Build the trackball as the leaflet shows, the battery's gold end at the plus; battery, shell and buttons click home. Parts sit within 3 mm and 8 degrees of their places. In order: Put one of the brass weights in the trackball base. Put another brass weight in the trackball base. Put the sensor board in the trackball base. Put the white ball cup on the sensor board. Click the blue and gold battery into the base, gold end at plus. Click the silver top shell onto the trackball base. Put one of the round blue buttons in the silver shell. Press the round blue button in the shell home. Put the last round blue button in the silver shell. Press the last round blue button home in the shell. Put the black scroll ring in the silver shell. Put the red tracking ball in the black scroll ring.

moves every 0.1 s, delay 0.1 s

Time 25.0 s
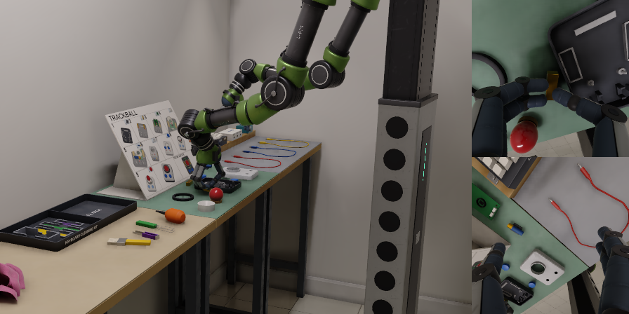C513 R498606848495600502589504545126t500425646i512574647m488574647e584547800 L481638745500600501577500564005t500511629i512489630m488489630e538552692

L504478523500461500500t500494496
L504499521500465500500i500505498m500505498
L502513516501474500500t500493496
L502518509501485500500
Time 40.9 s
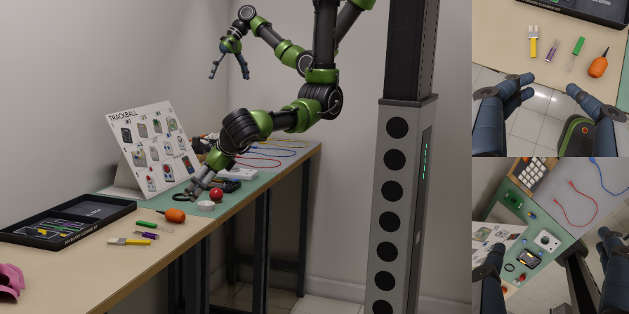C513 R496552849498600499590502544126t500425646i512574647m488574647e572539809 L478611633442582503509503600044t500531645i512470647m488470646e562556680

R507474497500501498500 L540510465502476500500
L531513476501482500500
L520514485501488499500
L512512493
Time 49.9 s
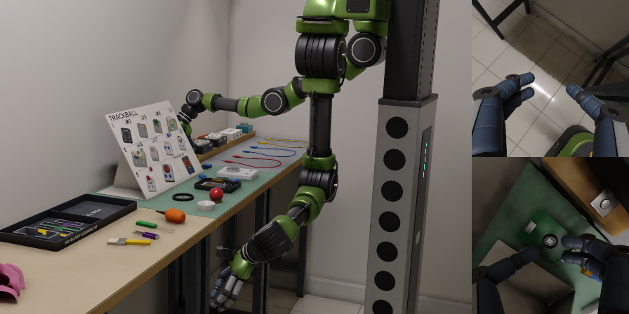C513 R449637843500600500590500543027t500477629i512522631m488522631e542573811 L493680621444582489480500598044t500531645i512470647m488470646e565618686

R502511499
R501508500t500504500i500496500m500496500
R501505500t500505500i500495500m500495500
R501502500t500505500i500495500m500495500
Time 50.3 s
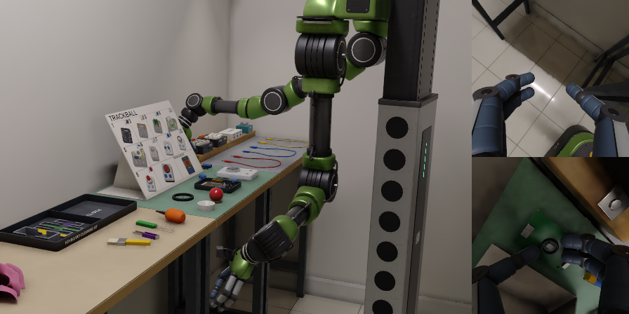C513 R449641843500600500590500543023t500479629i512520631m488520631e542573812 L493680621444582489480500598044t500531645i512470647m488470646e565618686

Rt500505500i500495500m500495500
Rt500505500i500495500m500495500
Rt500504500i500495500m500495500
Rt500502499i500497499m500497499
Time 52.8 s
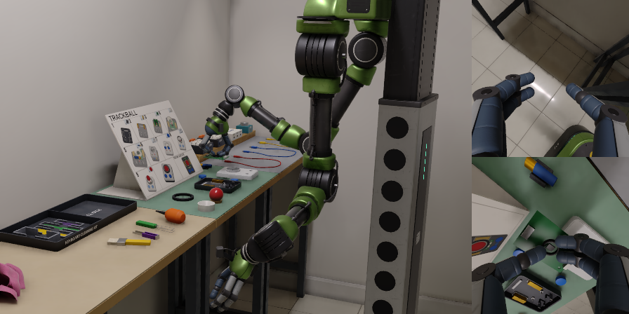C513 R485628808499600500591500541011t500486628i512514631m488514631e575608790 L493680621444582489480500598044t500531645i512470647m488470646e565618686

R498511428
R497510428
R498510429
R499511432
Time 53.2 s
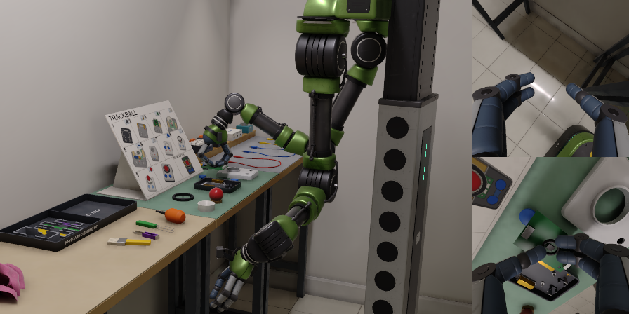C513 R485632785500600501592500540011t500486628i512514631m488514631e579611781 L493680621444582489480500598044t500531645i512470647m488470646e565618686

R500510442
R501510454499500500500
R501509469
R501509482
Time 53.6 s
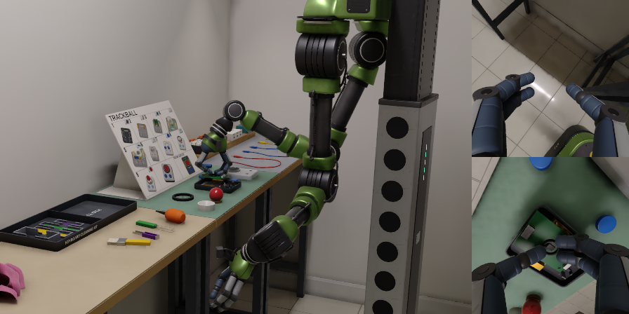C513 R485636766500600500592500540011t500486628i512514631m488514631e581612775 L493680621444582489480500598044t500531645i512470647m488470646e565618686

R501506491
hold
hold
hold
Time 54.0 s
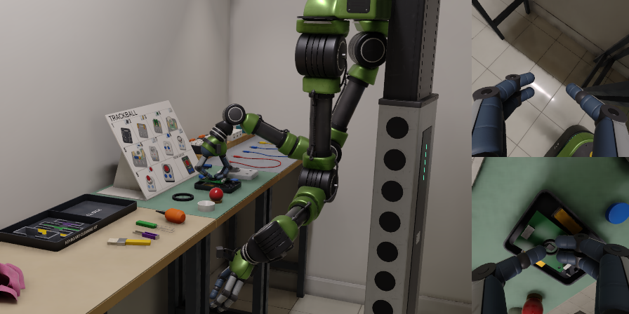C513 R485637764500600500592500540011t500486628i512514631m488514631e582612774 L493680621444582489480500598044t500531645i512470647m488470646e565618686

R501504500500501500500
R501509501500502500500
R501512501
R501511501t500513493i500487492m500487492
Rt500504498i500495498m500495498
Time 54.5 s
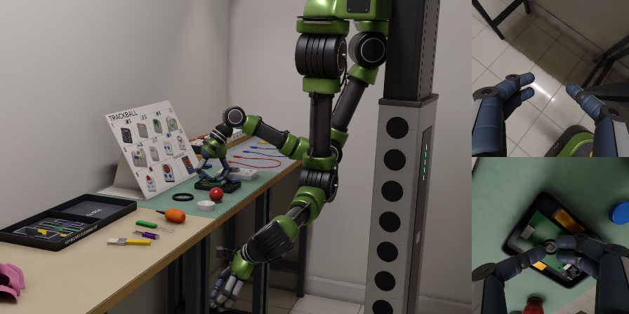C513 R485640764500600500592500539011t500486628i512514631m488514631e582613774 L493680621444582489480500598044t500531645i512470647m488470646e565618686

R501505500t500499500i500501500m500501500
Rt500498500i500503500m500503500
Rt500496500i500504500m500504500
Rt500496500i500505500m500505500
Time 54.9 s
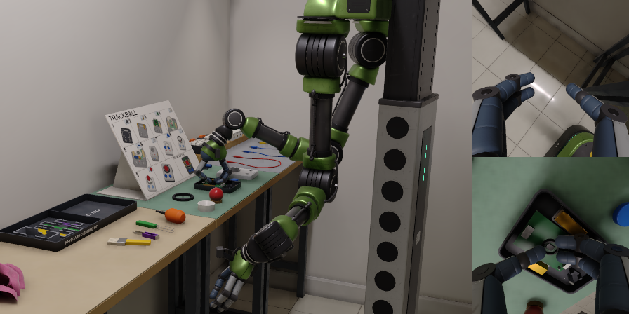C513 R485641764500600500592500539012t500485628i512515631m488515631e583613774 L493680621444582489480500598044t500531645i512470647m488470646e565618686

Rt500497500i500505501
Ri500505502
Ri500505502
Ri500505502
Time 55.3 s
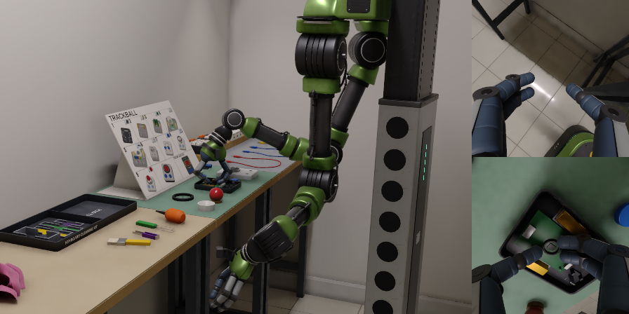C513 R484641764500600500592500539020t500481628i512517630m488519631e582613774 L493680621444582489480500598044t500531645i512470647m488470646e565618686

Ri500505502
Ri500505503
Ri500505503
Ri500506503
hold
R502500501
R502494501
R502486500500499501500t500496500i500510502m500504500
R501479491501492504500t500487501i500519501m500512500
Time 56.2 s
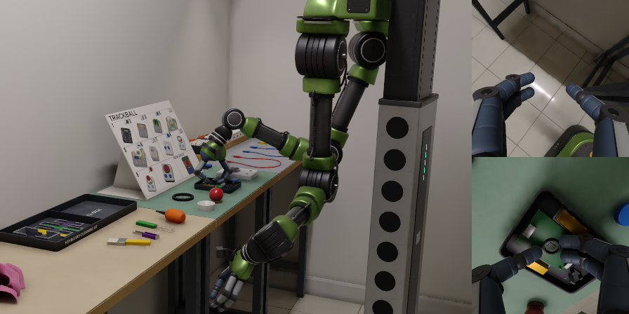C513 R484641763500600500592500539021t500481628i512520631m488520631e582613774 L493680621444582489480500598044t500531645i512470647m488470646e565618686

R500474479503483508500t500481508i500518506m500517507
R499475465505472512500t500485508i500510506
R499479454507463515500i500502504
R498484448508457518500t500497502
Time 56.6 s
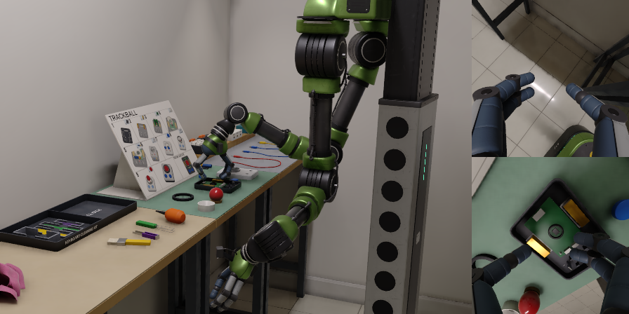C513 R484634758493600502585505552056t500464635i512539637m488535637e582613773 L493680621444582489480500598044t500531645i512470647m488470646e565618686

R498488445509454519500
R497492444508454519500
R497495444508454519500
R497497445508453519500
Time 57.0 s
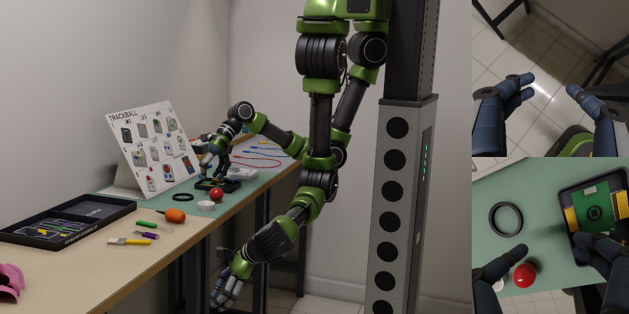C513 R483630741472596503549511586059t500461637i512538638m488537638e585613770 L493680621444582489480500598044t500531645i512470647m488470646e565618686

R497498445508453519500
R497499445508453519500
R497501445508454519500
R497503447508455519500
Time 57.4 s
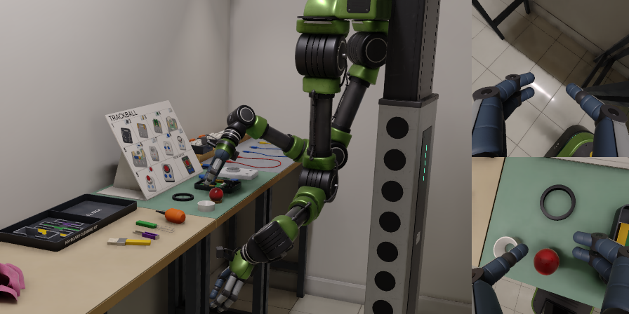C513 R481629721452587490491506599059t500461637i512538638m488537638e583613766 L493680621444582489480500598044t500531645i512470647m488470646e565618686

R497505450507457518500
R498507459506464515500
R498508468504472511500
R499509479503481507500
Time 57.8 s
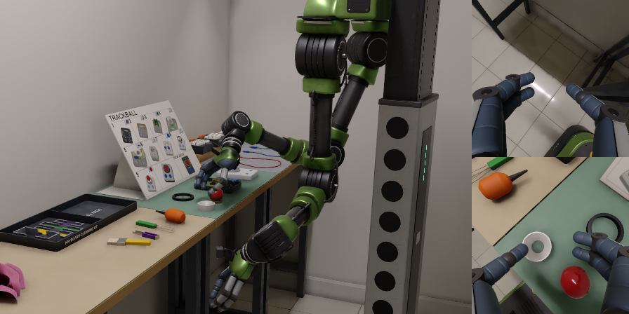C513 R480631705445579473449493585059t500461637i512538638m488537638e579611763 L493680621444582489480500598044t500531645i512470647m488470646e565618686

R500508487502488505500
hold
R501503498
hold
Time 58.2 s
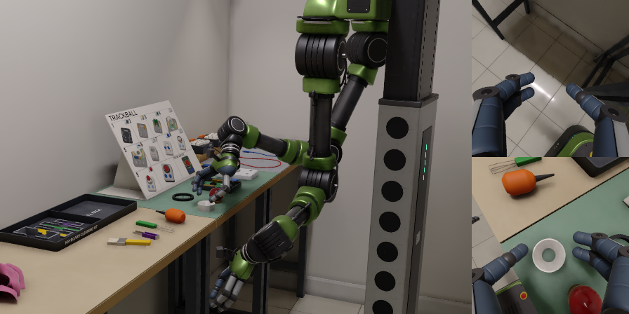C513 R480633701444576467438488577059t500461637i512538638m488537638e578610762 L493680621444582489480500598044t500531645i512470647m488470646e565618686

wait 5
R501499501
hold
hold
R502504501
R503509500
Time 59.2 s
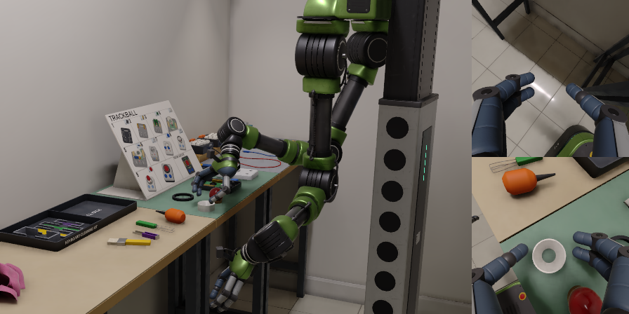C513 R480634701444576467438488577059t500461637i512538638m488537638e578610762 L493680621444582489480500598044t500531645i512470647m488470646e565618686

R503513500
R502514500
R501512500
R501510500t500504494i500496494m500496494
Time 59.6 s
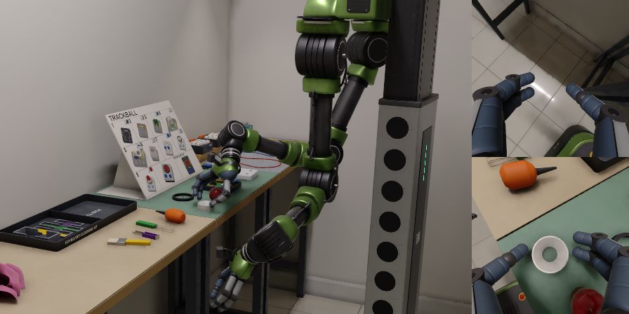C513 R480638701444576467438488577059t500461637i512538638m488537638e579611763 L493680621444582489480500598044t500531645i512470647m488470646e565618686

Rt500505493i500495493m500495493
R502503500t500505494i500495494m500496494
R501501500t500502500i500499500m500499500
Rt500507498i500496499m500496499
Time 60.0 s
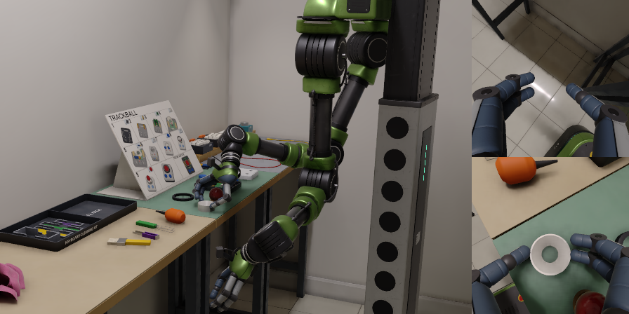C513 R480640701444576467438488577049t500466630i512532632m488532631e580611763 L493680621444582489480500598044t500531645i512470647m488470646e565618686

Rt500512496i500492498m500491498
Rt500514493i500489496m500489496
Rt500510496i500494498m500490497
Rt500507497i500497498m500489496
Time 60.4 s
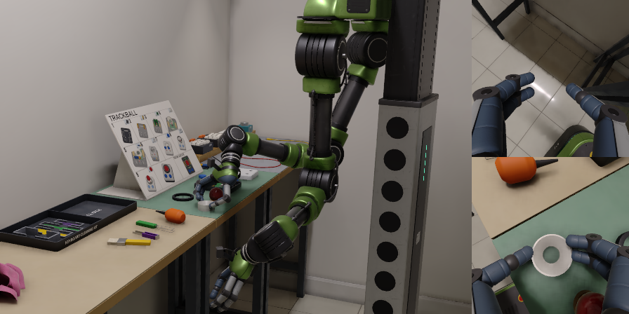C513 R480640701444576467438488577041t500471629i512525630m488533632e580611763 L493680621444582489480500598044t500531645i512470647m488470646e565618686

R501498501t500503499i500502500m500491497
R501491501t500501500i500503501m500492498
R502482503
R502467511500501500500t500501500i500503501m500493498
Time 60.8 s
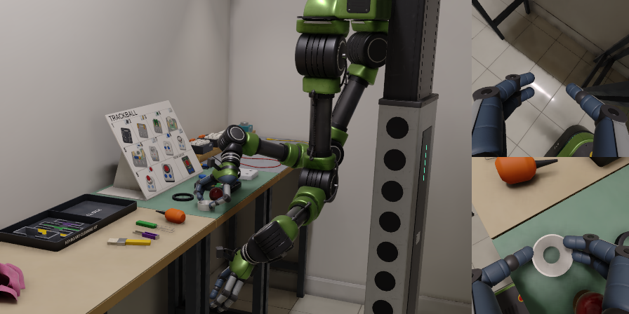C513 R480639701444576467438488577041t500470629i512525629m488533632e579611763 L493680621444582489480500598044t500531645i512470647m488470646e565618686

R503456523500503499500t500501500m500494498
R503452539500505500500m500495498
R504456552500506500500i500502501
R505466562500507500500m500496499
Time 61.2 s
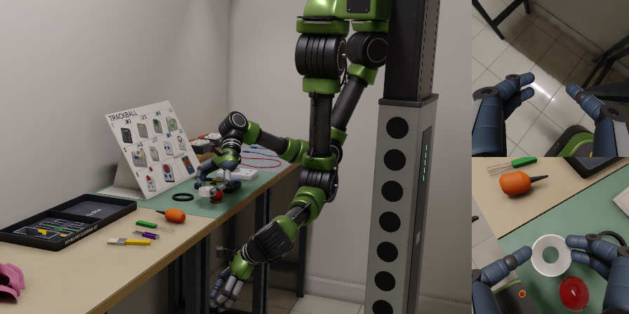C513 R480628707444576469440488579043t500469630i512527630m488532631e579611764 L493680621444582489480500598044t500531645i512470647m488470646e565618686

R505475568500508500500i500501500
R505485571500509500500
R505493573500509500500
R506502573500509500500
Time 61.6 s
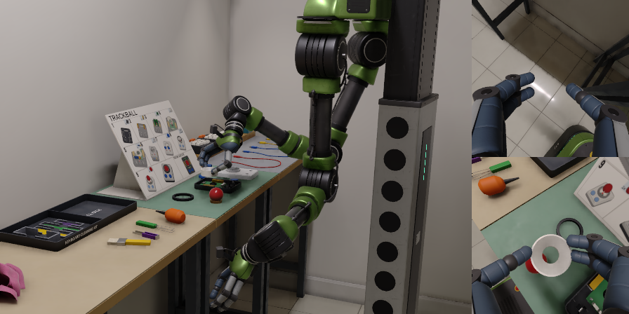C513 R481619728441576473446488584044t500469630i512528630m488532631e581612770 L493680621444582489480500598044t500531645i512470647m488470646e565618686

R506510572500509500500
R505520567501509500500
R505529559501508500500
R504532544
